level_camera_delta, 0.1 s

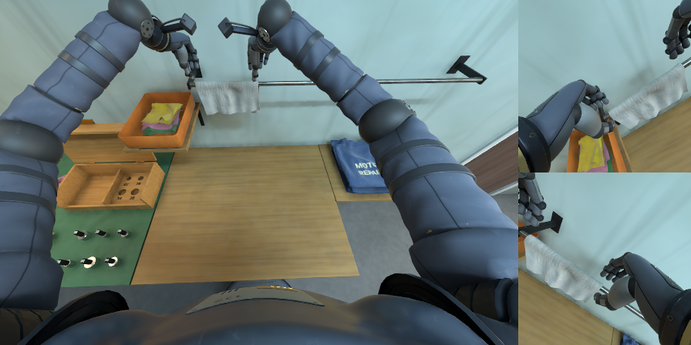R -19 271 606, -12 97 23, -14 -24 96, 36, tips 15 21 125, 21 72 126, 4 72 125, -12 73 122, -28 75 110. L -214 263 596, 9 97 24, -6 24 -97, 36, tips 15 -22 124, 21 -72 125, 4 -72 125, -13 -73 121, -28 -74 110. Base. Head -3 54. Camera 1593, 0 81 58, 100 0 0

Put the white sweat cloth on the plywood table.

R499500501500500500501t500500500l500500500 L510507503500500499501t500500500i500501500m500500500r500500500l500500500 B500500500 E500500
